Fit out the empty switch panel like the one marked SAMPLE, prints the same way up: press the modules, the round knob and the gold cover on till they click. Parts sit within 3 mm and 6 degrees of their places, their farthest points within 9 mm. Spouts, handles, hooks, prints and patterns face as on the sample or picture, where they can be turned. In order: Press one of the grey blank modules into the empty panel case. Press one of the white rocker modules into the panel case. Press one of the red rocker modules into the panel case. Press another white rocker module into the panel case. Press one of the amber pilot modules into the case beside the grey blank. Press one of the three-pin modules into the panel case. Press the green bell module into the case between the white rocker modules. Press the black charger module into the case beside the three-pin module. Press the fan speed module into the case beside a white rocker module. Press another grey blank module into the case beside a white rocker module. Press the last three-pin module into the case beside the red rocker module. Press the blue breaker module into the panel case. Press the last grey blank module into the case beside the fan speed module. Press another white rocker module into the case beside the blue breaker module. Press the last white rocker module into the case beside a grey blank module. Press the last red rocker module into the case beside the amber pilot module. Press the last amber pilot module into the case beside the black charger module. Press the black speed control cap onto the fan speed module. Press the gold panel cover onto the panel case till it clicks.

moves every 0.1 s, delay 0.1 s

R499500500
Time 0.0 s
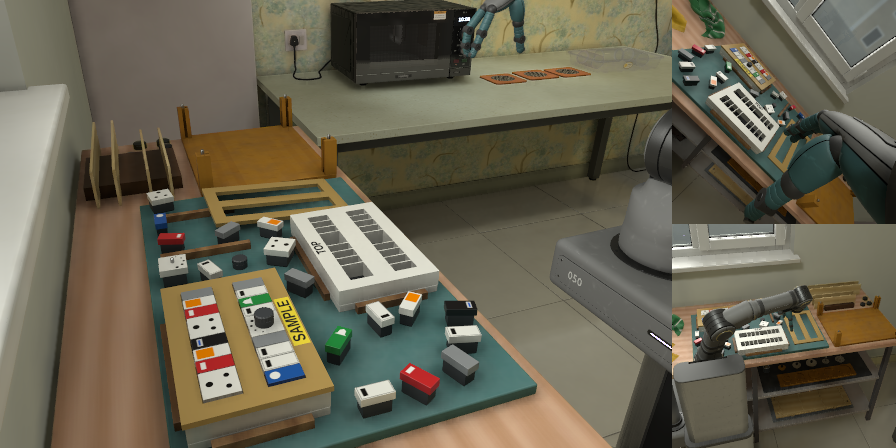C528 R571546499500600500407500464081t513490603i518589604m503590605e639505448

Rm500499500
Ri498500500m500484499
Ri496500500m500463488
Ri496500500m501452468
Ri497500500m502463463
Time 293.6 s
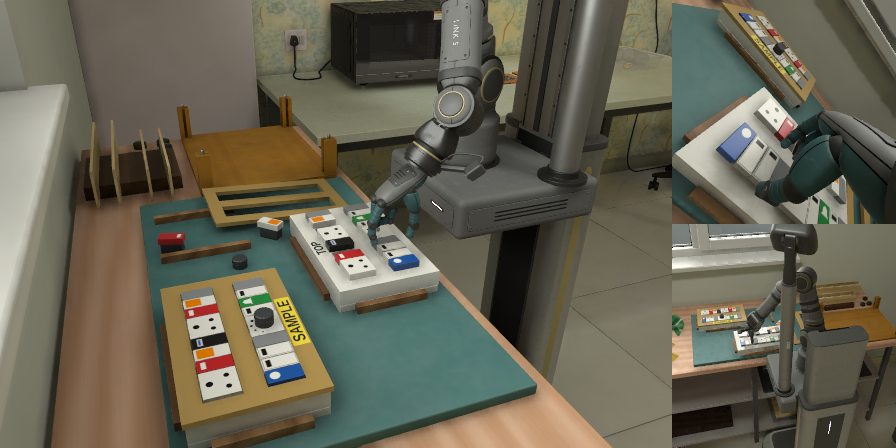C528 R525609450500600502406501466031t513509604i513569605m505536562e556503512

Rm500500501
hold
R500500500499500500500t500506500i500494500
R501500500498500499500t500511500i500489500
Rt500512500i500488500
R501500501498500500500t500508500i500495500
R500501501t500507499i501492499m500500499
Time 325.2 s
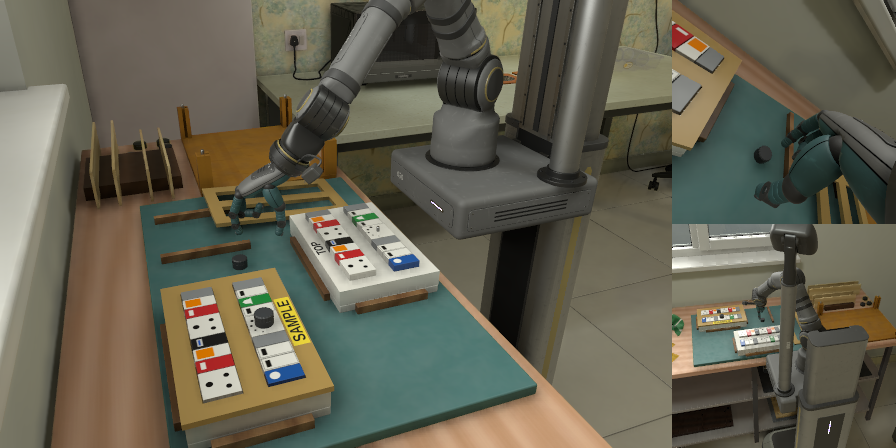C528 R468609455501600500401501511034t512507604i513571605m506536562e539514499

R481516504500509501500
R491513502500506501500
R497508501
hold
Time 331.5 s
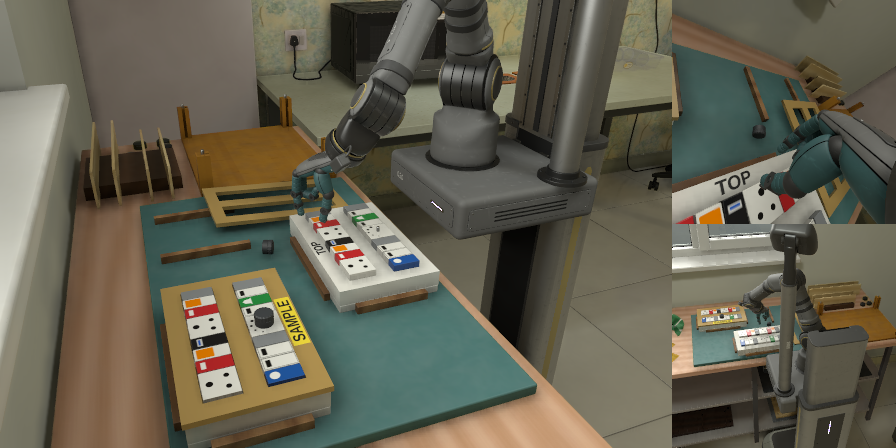C528 R492603461495600495422499562023t512515605i513565606m505537562e551508500

R482499507493522509500
R482500507493523510500
R482500507494523511500i500499500
R482502508494523511500t500500501
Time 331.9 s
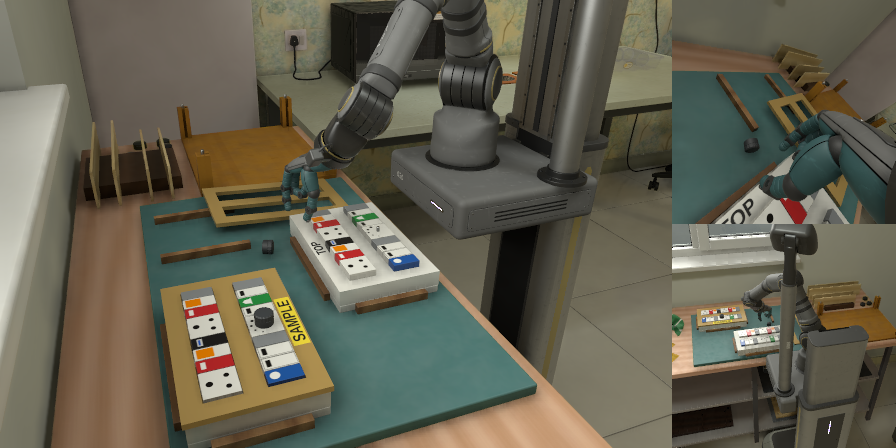C528 R486603462483598490440497580023t513515604i513564606m505537562e549510497

R482503507495523511500
R483506507496523511500
R483508506497523511500
R485511505498523512500
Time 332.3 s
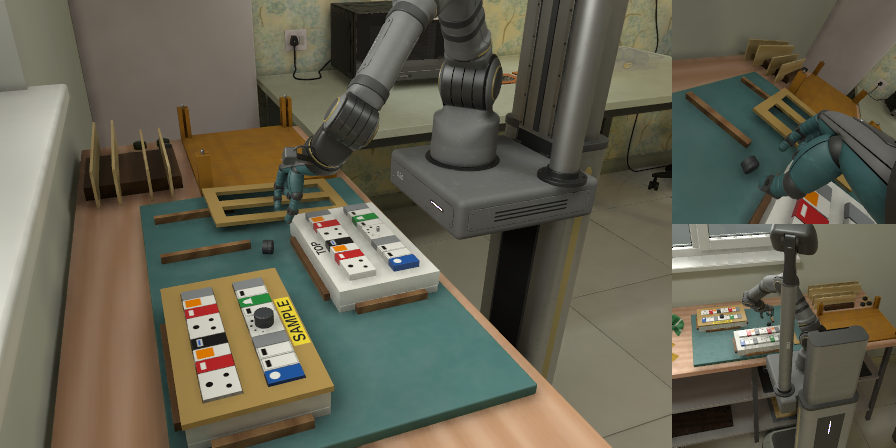C528 R480604465469595492462496593023t513515605i513564606m505537562e547514492

R487513504498523512500
R490516503499523512500
R493518502500523512500
R496519501500522511500e499529472
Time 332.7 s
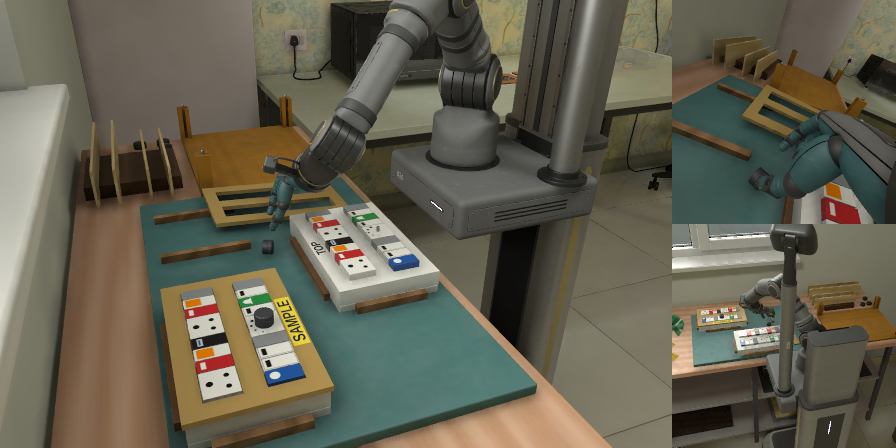C528 R476609466456590500488494599023t513515605i513564606m505537562e544521485

R498517500501519510500e509531469
R499515500501514508500e514528471
R499512500501509505500e512522479
R499510500e507514488
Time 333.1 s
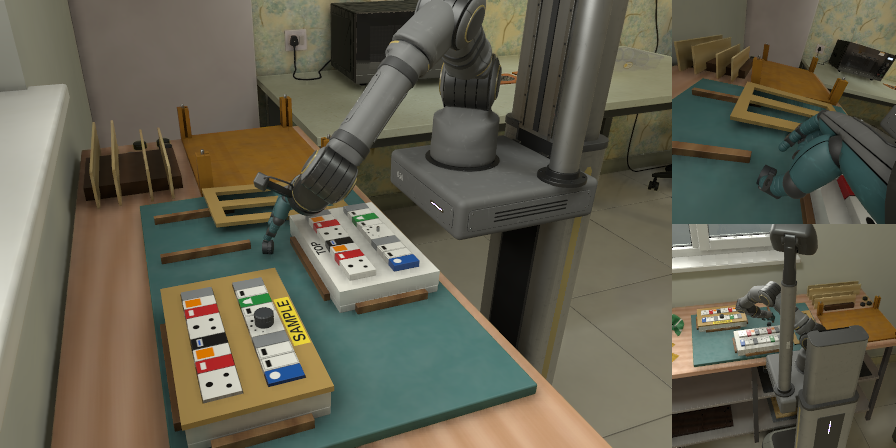C528 R475614466448585510507493599023t513515605i513564606m505537562e547530476

hold
hold
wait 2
R500501501
R500503501499501500500
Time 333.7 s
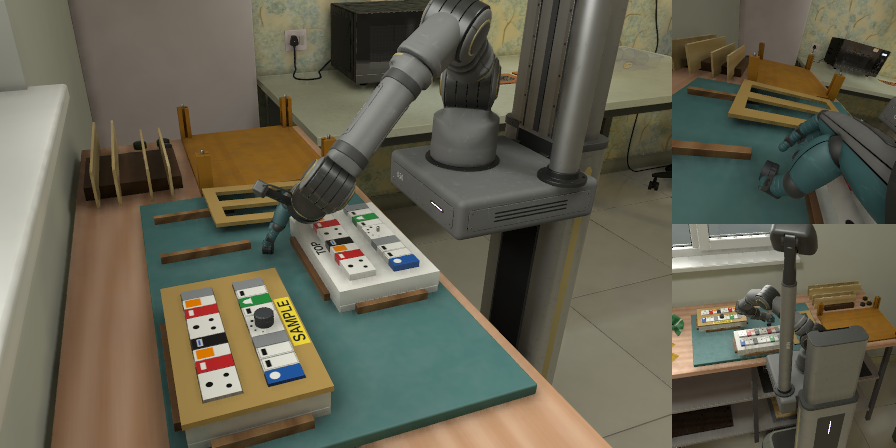C528 R475616466448585511508493599023t513515605i513564606m505537562e547532475

R499507501
R498510501
R498511501
R499511501e501509494
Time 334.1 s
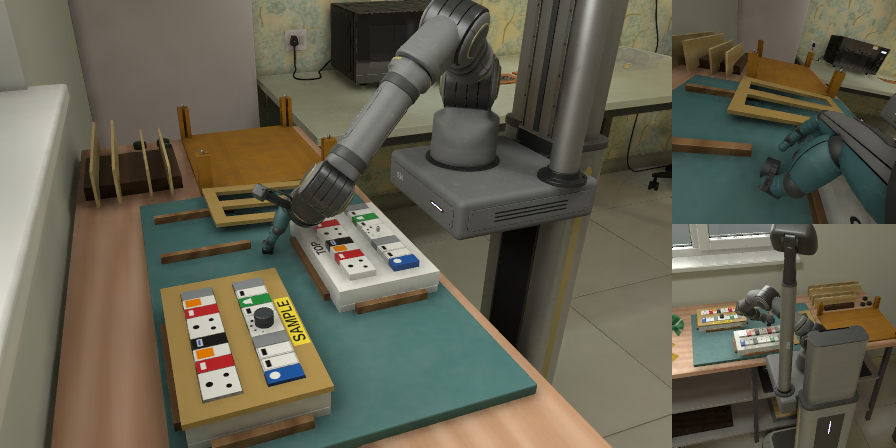C528 R475619466448585511509493599023t513515605i513564606m505537562e547534474

R500509500e502508494
R500507500e504506495
R500504500
hold
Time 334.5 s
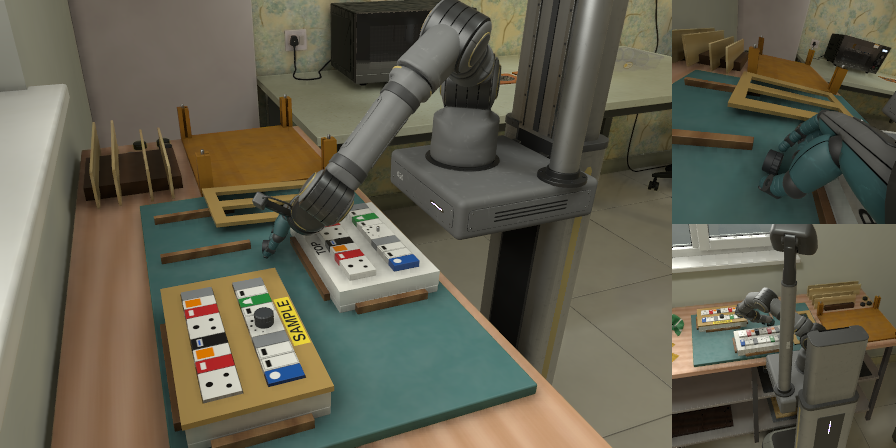C528 R475621466448585511509493599023t513515605i513564606m505537562e547536473

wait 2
R499501501t500504500i500496500
R498501502t500506500i500494500
Ri500494500
R498501501t500506500i500493500
